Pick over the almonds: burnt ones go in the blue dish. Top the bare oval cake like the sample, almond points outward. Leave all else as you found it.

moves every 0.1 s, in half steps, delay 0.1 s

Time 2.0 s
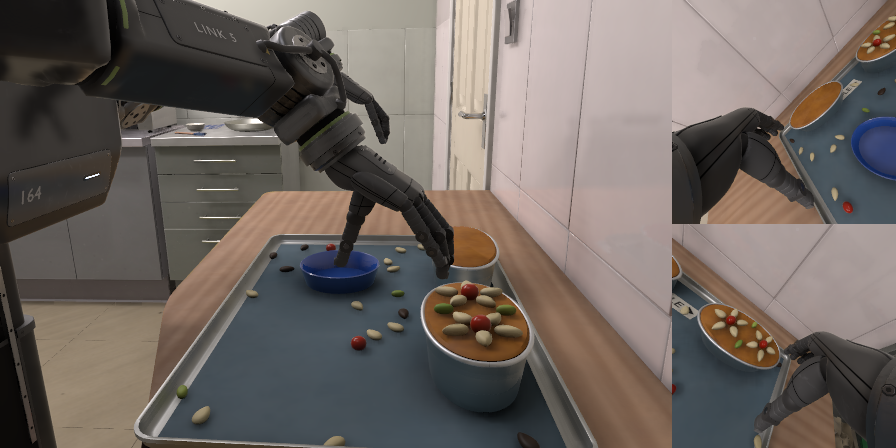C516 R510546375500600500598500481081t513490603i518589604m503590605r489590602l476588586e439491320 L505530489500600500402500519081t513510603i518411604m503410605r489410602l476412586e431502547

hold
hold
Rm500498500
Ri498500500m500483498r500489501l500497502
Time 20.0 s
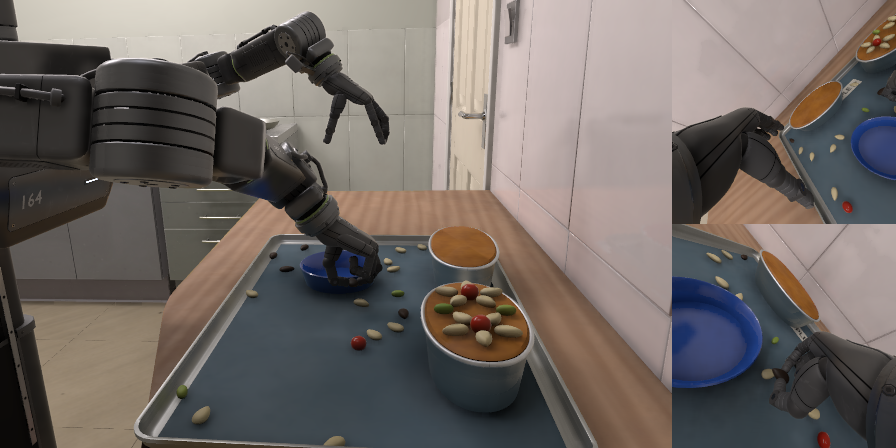C516 R502577434500600500598500519004t515526590i515549591m505538555r492535549l482534544e460511358 L505530489500600500402500519081t513510603i518411604m503410605r489410602l476412586e431503547

R469478587500456500500
R468492591500456500500e505516550 Le502498502
R467500589502458500500e503538550
R471508585502464500500e498564547
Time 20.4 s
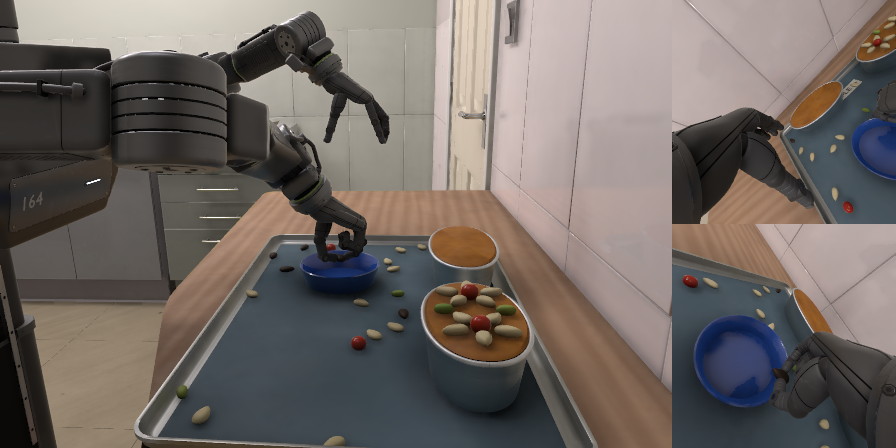C516 R498573448500600499591501542004t515526590i515549591m505538555r492535549l482534544e461509365 L505530489500600500402500519081t513510603i518411604m503410605r489410602l476412586e431503547

R474514570502472500500e495568542
R481520550502480500500e494560532
R487516531e494544521
R492510514502494498500e496526511
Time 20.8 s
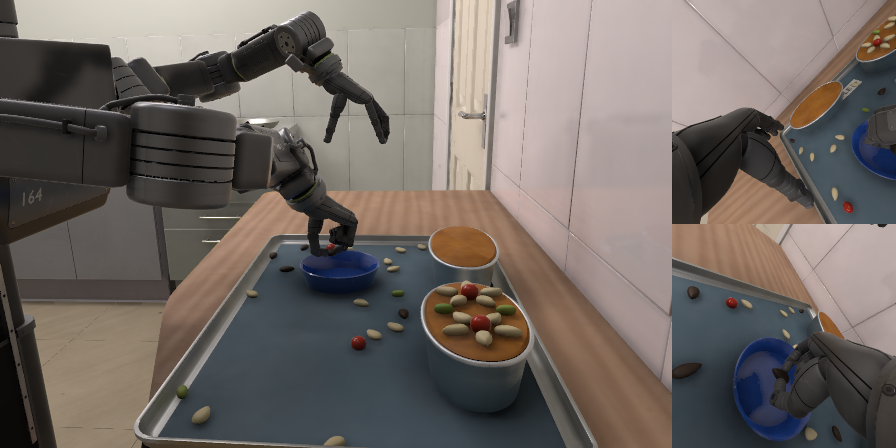C516 R494576460499600500582500557004t515526590i515549591m505538555r492535549l482534544e461520372 L505530490500600500402500519081t513510603i518411604m503410605r489410602l476412586e431503547

Re499510504
hold
hold
hold
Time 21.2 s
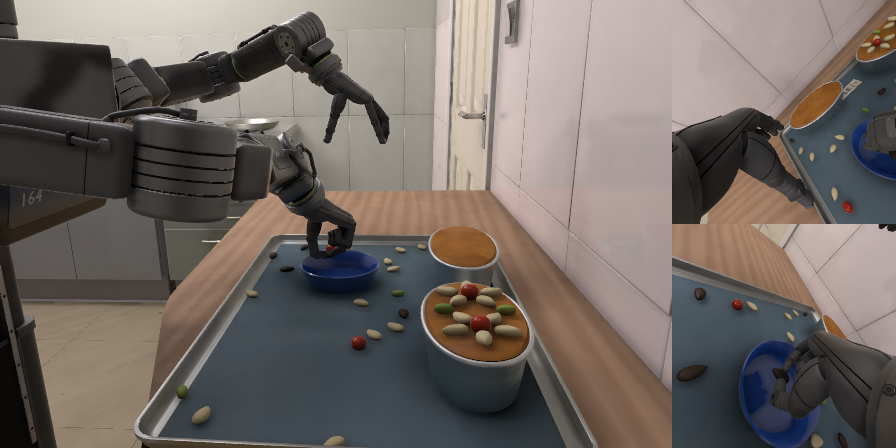C516 R494577461500600500582500558004t515526590i515549591m505538555r492535549l482534544e461522373 L505530489500600500402500519081t513510603i518411604m503410605r489410602l476412586e431503547

R498516498e494526503
R498530498e491546504
R498542498e485564505
R498542498500500500500t500503499e485560505
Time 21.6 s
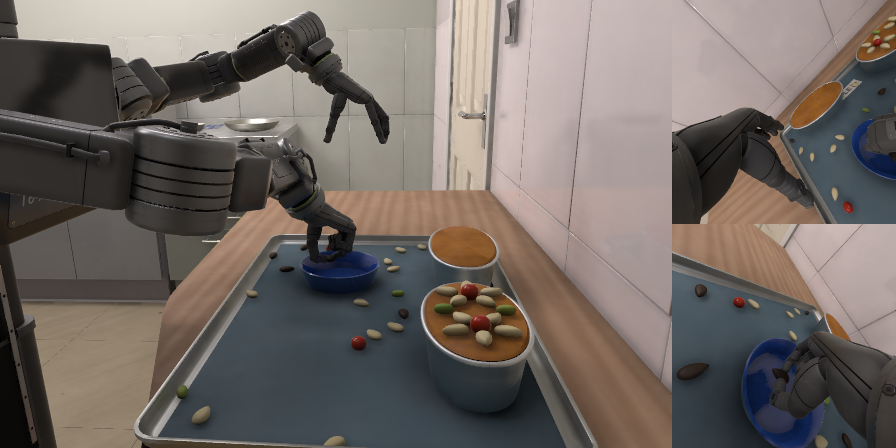C516 R494580461500600500582500557004t515526590i515549591m505538555r492535549l482534544e460527373 L505530489500600500402500519081t513510603i518411604m503410605r489410602l476412586e431503547

R498534498t500501500i500499500e485552505
R498526498t500499500i500501500e487540504
Rt500499500e491526504
R498504498t500498500i500502500
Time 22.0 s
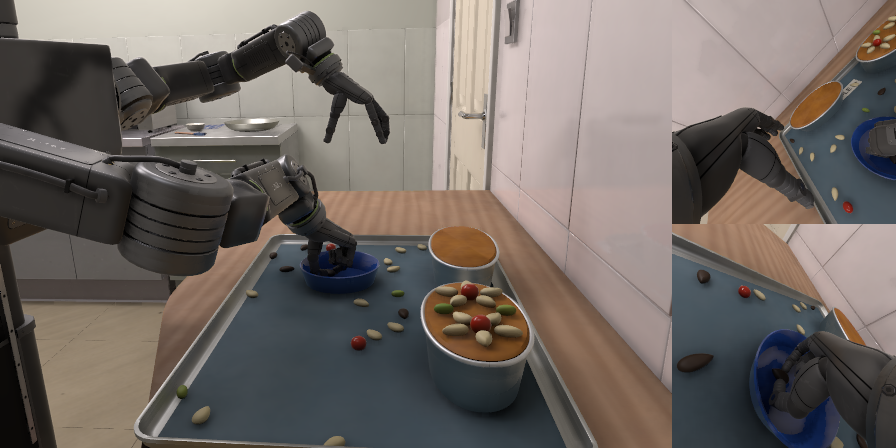C516 R494585461500600500582500558006t515525591i515550592m505538555r492535549l482534544e458533373 L505530489500600500402500519081t513510603i518411604m503410605r489410602l476412586e431503547

R496490499t500497500i500503500
R498474498t500497500
R498450498t500499500i499504500m500499503r500500502l500500501
R498426498t500501500m500499505r500498503l500499503
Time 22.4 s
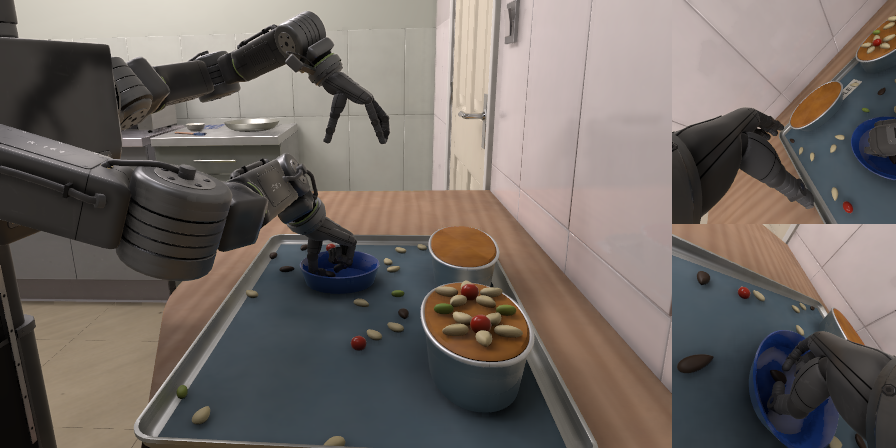C516 R494583461500600500582500558010t515522591i515553592m505538555r492535549l482534544e457534373 L505530489500600500402500519081t513510603i518411604m503410605r489410602l476412586e431503547

R498400498m500499506e518442497
R498380498t500498500i500503500r500498503l500500501e522414498
R498376498t499492501i499508500m500500503r500500502l500500501e520400498
R496384499t498487501i499513499r500500502l500500501e516392497
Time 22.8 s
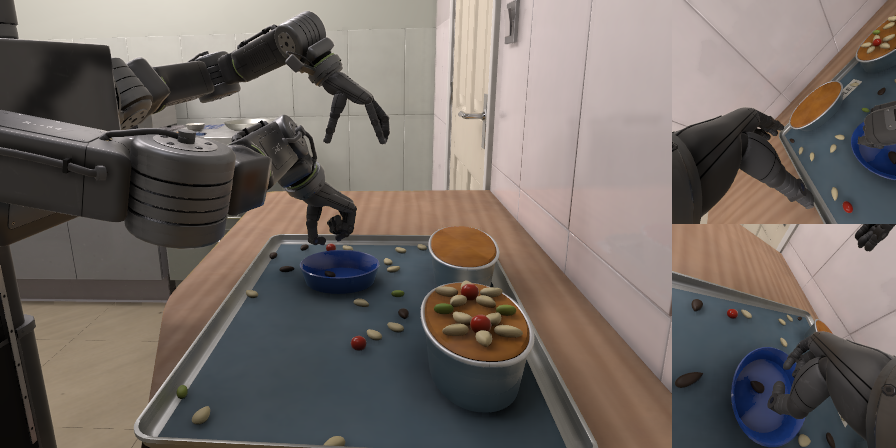C516 R494568461500600500582499557012t515522591i514556592m505536561r492533552l482533547e460526372 L505530489500600500402500519081t513510603i518411604m503410605r489410602l476412586e431503547

R496408499t498485505i498517505e508414501 Le500496498
R496434499t499485509i499518512r500500502l500500501e504432501
R498458498t500485512i500518512l501500501e503458504
Rt503484508i501514506l501500501
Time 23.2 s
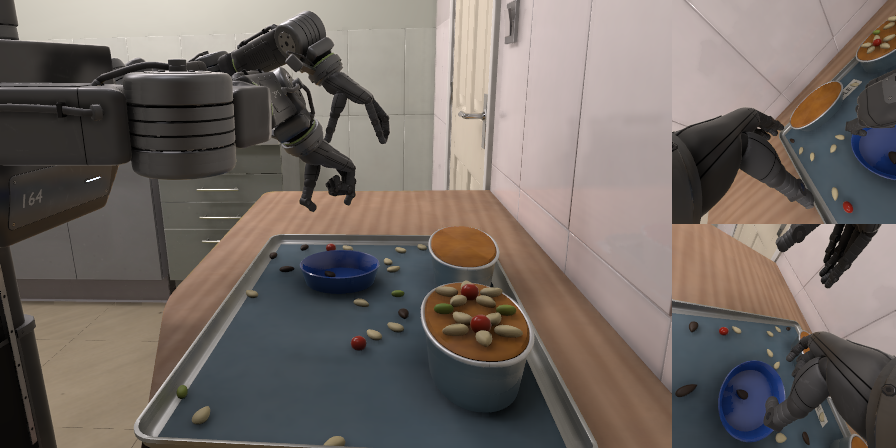C516 R494552461500600500582500558044t513502601i512581603m505536562r492533555l482533548e462509372 L505530489500600500402500520081t513510603i518411604m503410605r489410602l476412586e431502547

Rt501489503l500500501
Rt499494500l500500501
Rt498497499i500501500l500500501
hold
hold
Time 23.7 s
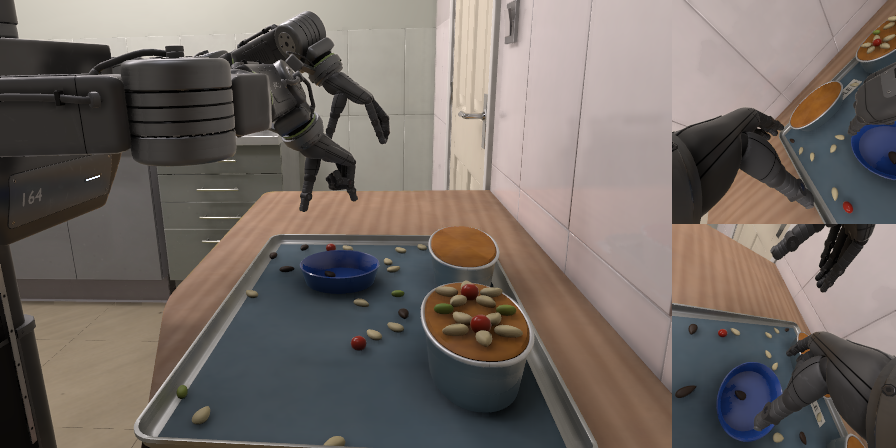C516 R494552461500600500582500558061t513489603i513589604m505536562r492533555l482533550e462508372 L505530489500600500402500519081t513510603i518411604m503410605r489410602l476412586e431502547

hold
R493496485
R491494471500502500500
R486488448500506500500
R483484428500508500500e494472436
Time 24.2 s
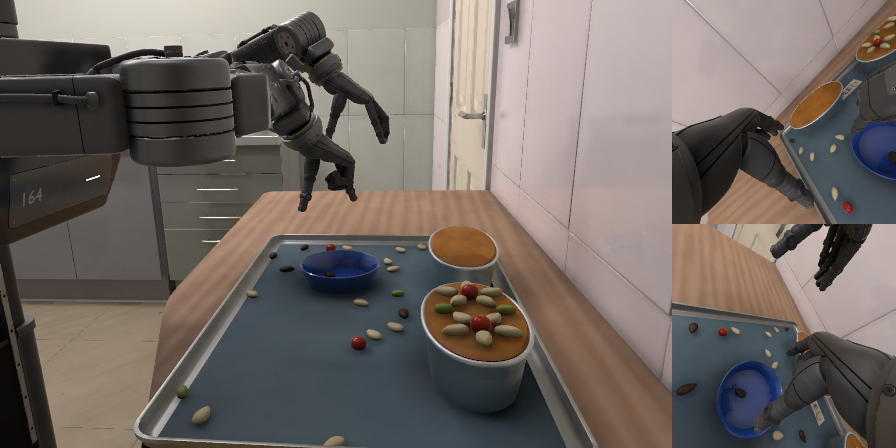C516 R493551459500600500582500557061t513490603i513589604m505536562r492533555l482533550e462508370 L505530490500600500402500519081t513510603i518411604m503410605r489410602l476412586e431502547

R477478405500510500500e489458415
R473474387500512500500e480448400
R471472375500516500500e470442392
R468470370500518502500e460444389
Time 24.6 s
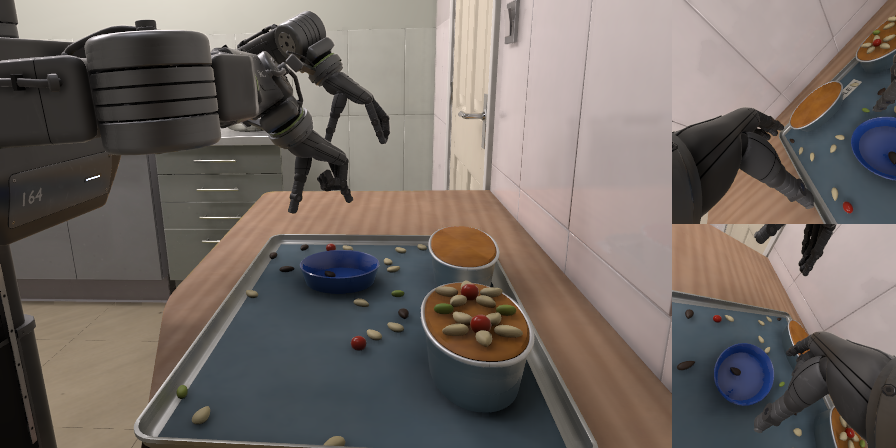C516 R491549446501600501585499553061t513490603i513589604m505536562r492533555l482533550e460503357 L505530489500600500402500520081t513510603i518411604m503410605r489410602l476412586e431502547

R467470366498520502500e451450387
R467470366498522502500e441446391
R467470366498524502500e434452394
R467470366498524502500e426464396
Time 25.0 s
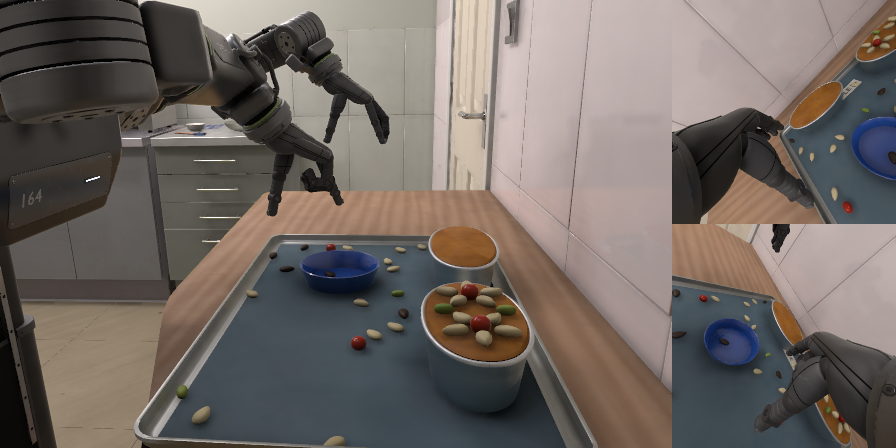C516 R486544425501600501590499544061t512489603i513589604m505536562r492533555l482533550e453495339 L505530489500600500402500519081t513510603i518411604m503410605r489410602l476412586e431503547

R467470366498524502500e418478395
R469470363498524500500e411486400
R469470363498524500500e400478408
R469472365498524500500e390478410
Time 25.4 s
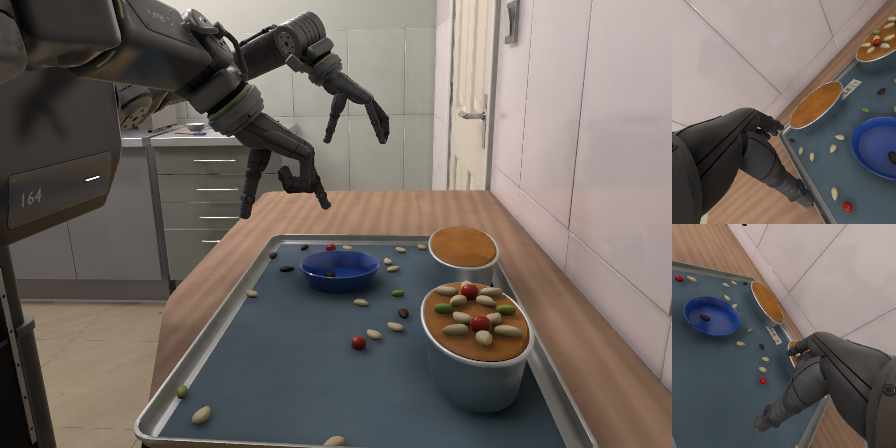C516 R481539400501600501595499530061t512489603i513589604m505536562r492533555l482533550e436489317 L505530489500600500402500520081t513510603i518411604m503410605r489410602l476412586e431503547

R467472366500524502500
R467470366500524502500
R467470366500524502500
R469472365498524500500
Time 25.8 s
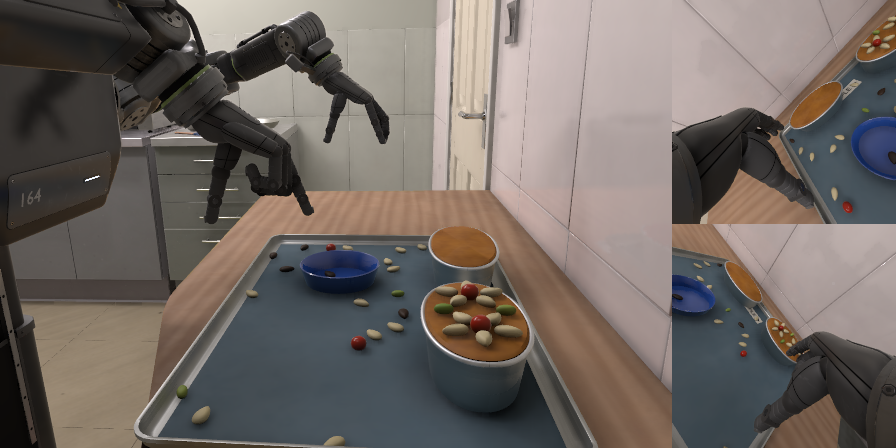C516 R476534379500600501599499517061t512489603i513589604m505536562r492533555l482533550e417489304 L505530489500600500402500520081t513510603i518411604m503410605r489410602l476412586e431503547

R469474365498522500500
R467474366498522500500
R467476364498520500500
R467476366498518500500
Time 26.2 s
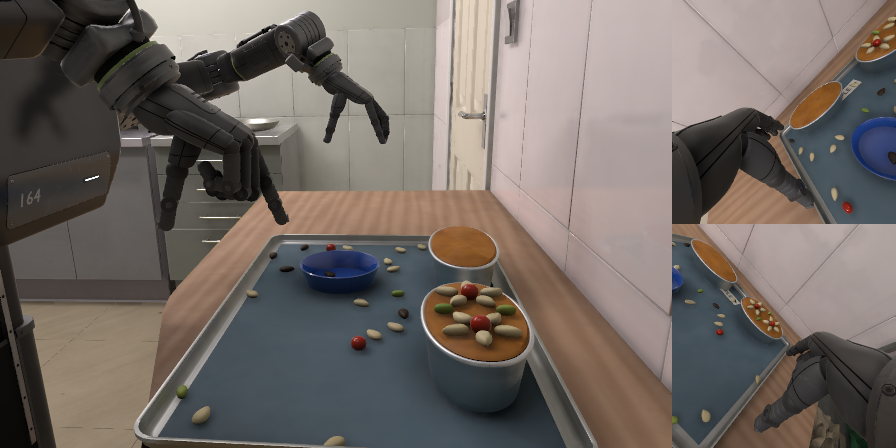C516 R471530357500600501600499504061t512489603i513589604m505536562r492533555l482533550e397496297 L505530489500600500402500520081t513510603i518411604m503410605r489410602l476412586e431503547

R471480373498516500500
R473484387500514500500
R478494411500510502500
R484500434
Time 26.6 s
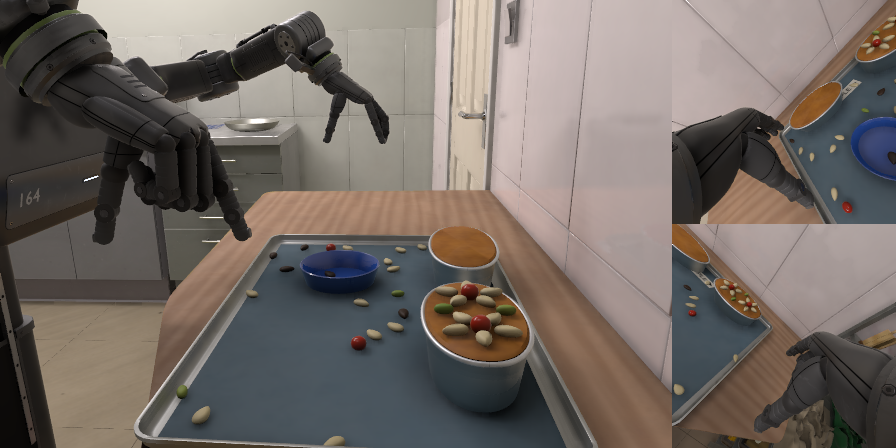C516 R467527337501600501600499496061t512489603i513589604m505536562r492533555l482533550e382503295 L505530489500600500402500519081t513510603i518411604m503410605r489410602l476412586e431503547

R489502461498504500500
hold
hold
hold
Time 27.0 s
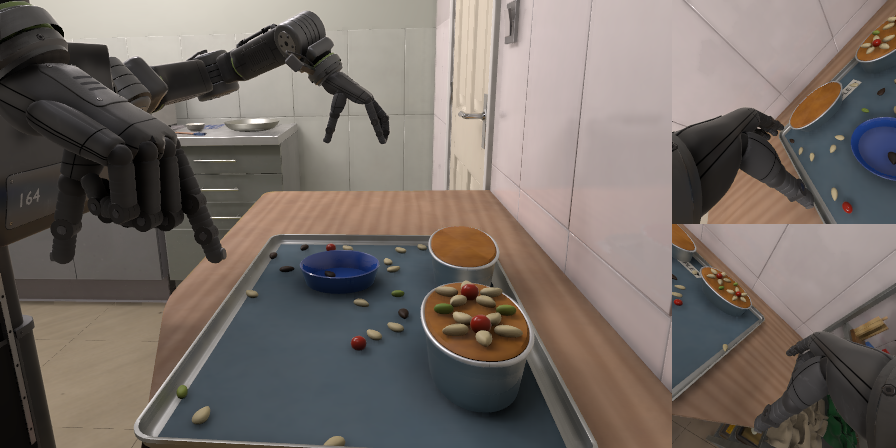C516 R465527331500600500600500493061t512489603i513589604m505536562r492533555l482533550e379505295 L505530489500600500402500519081t513510603i518411604m503410605r489410602l476412586e431502547

hold
hold
hold
R498500502
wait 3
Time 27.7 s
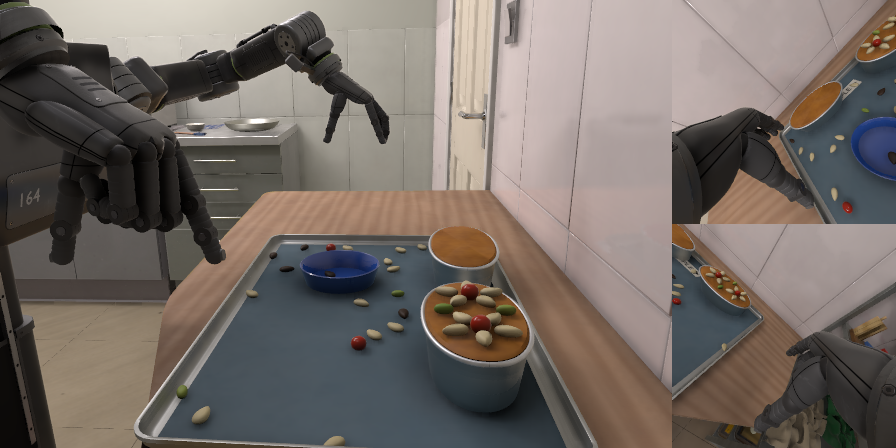C516 R465527331500600500600500493061t512489603i513589604m505536562r492533555l482533550e379504295 L505530489500600500402500519081t513510603i518411604m503410605r489410602l476412586e431503547

R498498500
Li499500500m500506500r500501500
Li498500500m500528495r500517501l501507503
Li496500500m501547477r501544490l503531505
Li496500500m502544463r502554464l506551489
Lm503525466r502538456l505546465
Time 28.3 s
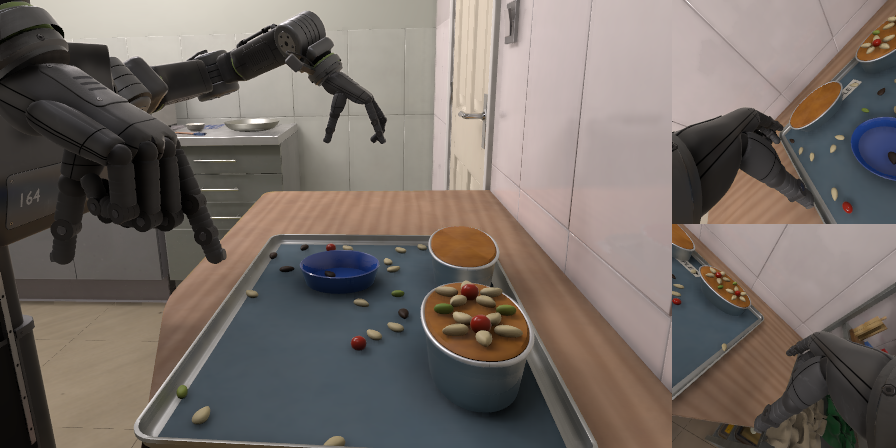C516 R465527331500600500600500493061t512489603i513589604m505536562r492533555l482533550e379504295 L505530489500600500402500519073t513510603i516411604m503438600r490429603l477422590e431503547

Lr501514466l504524460
Lm500502493r501501487l501504474
Lm500500495
L498500500t500498501i500503501r500499497l500500498
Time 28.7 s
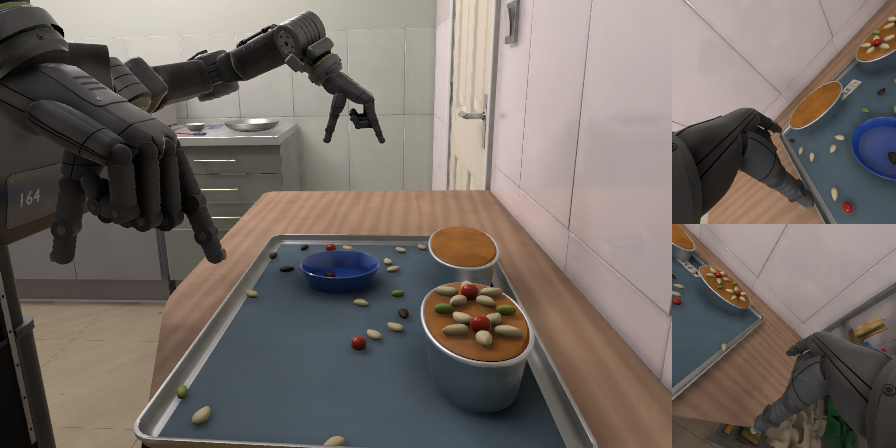C516 R465527331500600500600500493061t512489603i513589604m505536562r492533555l482533550e379504295 L505530489500600500402500519060t513511603i513412604m505463566r491467559l482467553e431503547

L504506501t500492501i500508499l500500499
L513514504500502500500t500490498i500512493r500500497
L528526507500504500500t500488494i500512489
L542538509500506500500i500510488
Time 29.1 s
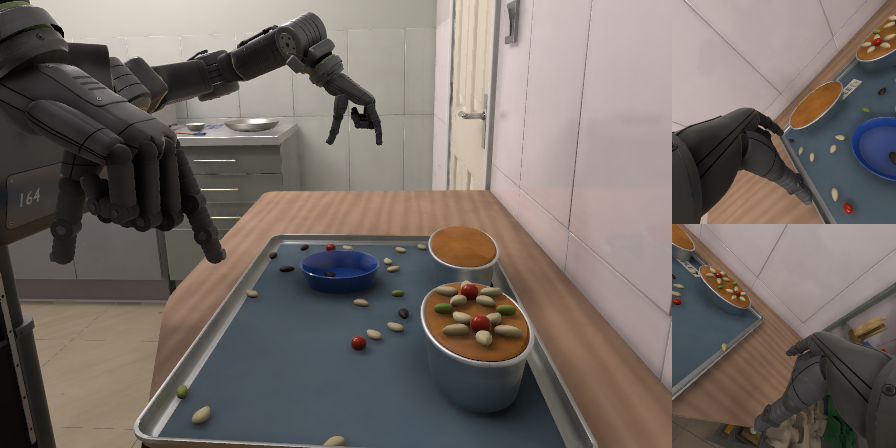C516 R465527331500600500600500493061t512489603i513589604m505536562r492533555l482533550e379504295 L507532489500600500402500520048t512504603i513424602m505463562r492466556l482467550e432502547

L557554512500510500500i500510492
L570566514500512500500i501510496
L580576516500516498500t499505491i501509499
L587582519500518498500t499500488i501505500
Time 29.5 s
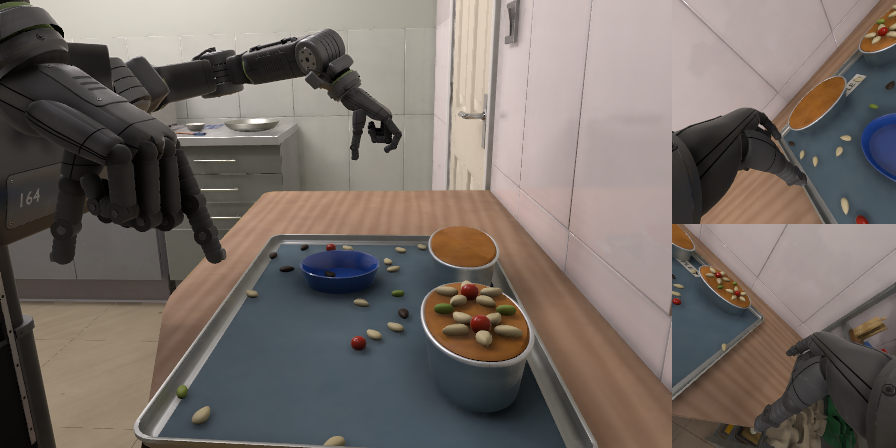C516 R465527331500600500600500493061t512489603i513589604m505536562r492533555l482533550e379504295 L515539491499600500403499524031t514492605i513435591m505463562r492466556l482467550e435501545

L589586518500518498500t500493491i500503500e561488467
L589586520500520498500t500489494i500501500e566494462
L589586518499520496500t501490497e571508456
L589588518499520496500t500496499i500502499
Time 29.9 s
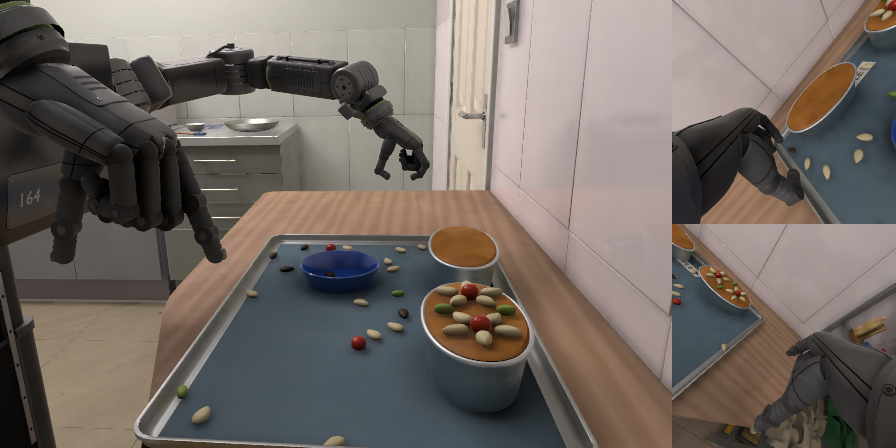C516 R465527331500600500600500493061t512489603i513589604m505536562r492533555l482533550e379504295 L531554494498600500407499536022t513487591i514441591m505463562r492466555l482467550e447500539

L586590517499518496500t500494498i502509496m500500498r500500498l500500498
L582590517500516498500t500499499i500499500m500501500r499500500l501500500
L570586516502514498500t500499500i500500501
L555578512502512498500t501500500i499495502m500500501r500500501l500500501
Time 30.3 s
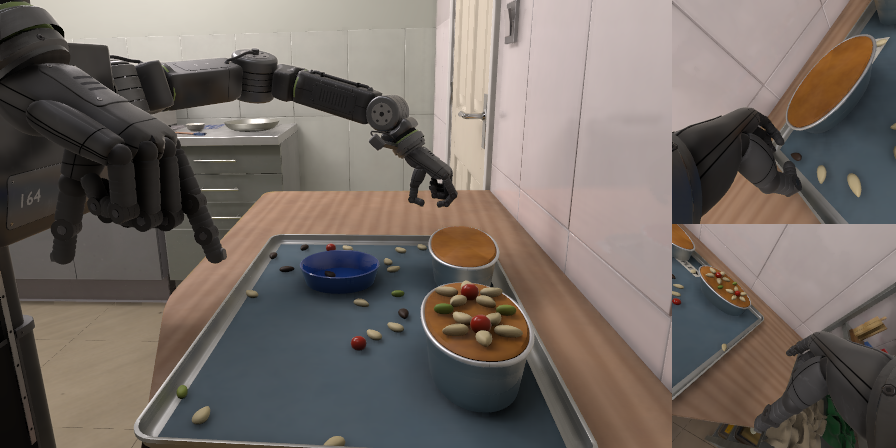C516 R465527331500600500600500493061t512489603i513589604m505536562r492533555l482533550e379505295 L544567497499600499410499544014t513481590i515446589m505463561r492467554l482467549e456504532

L536564508
L521548504499504496500t500499500
L509528502
hold
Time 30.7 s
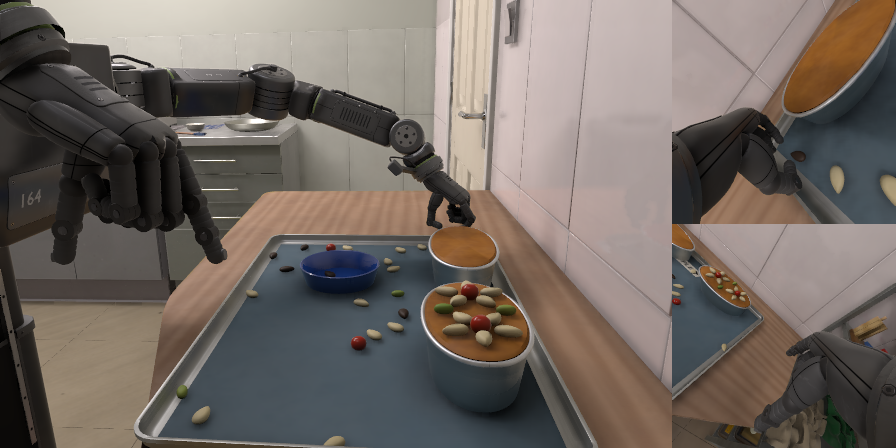C516 R466527331500600500600500493061t512489603i513589604m505536562r492533555l482533550e379505295 L551579498499600500413499549016t514481590i514441591m505463562r492467555l482467550e463511526

hold
L498500500500500500500
hold
hold
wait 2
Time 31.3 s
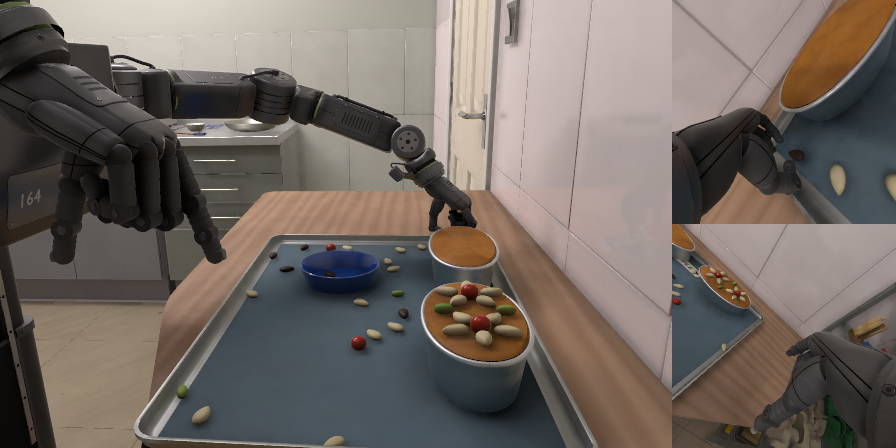C516 R465527331500600500600500493061t512489603i513589604m505536562r492533555l482533550e379505295 L552581498500600500413500550016t514480590i514441591m505463562r492467555l482467550e464513525

hold
L496496499
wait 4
L498502500500502500500
L498508500500504500500
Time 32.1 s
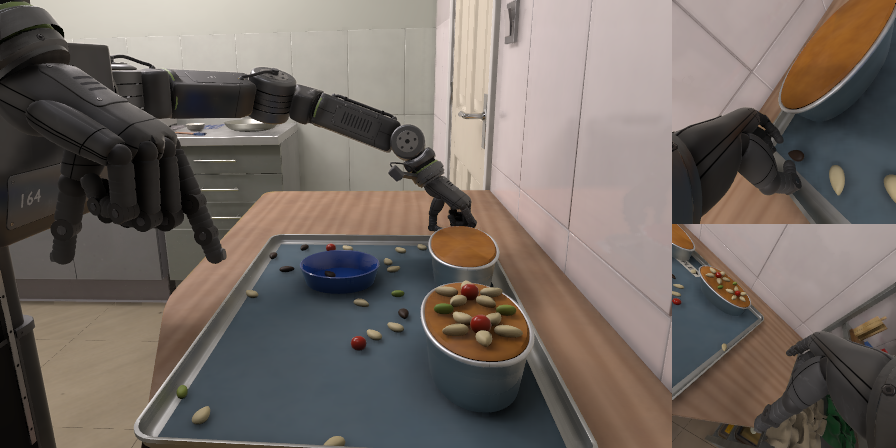C516 R465527331500600500600500493061t512489603i513589604m505536562r492533555l482533550e379505295 L552580498500600500413500550016t514480590i514441591m505463562r492467555l482467550e464512525

L498512500500506500500
L498512500500506500500
L496514499
L496514499
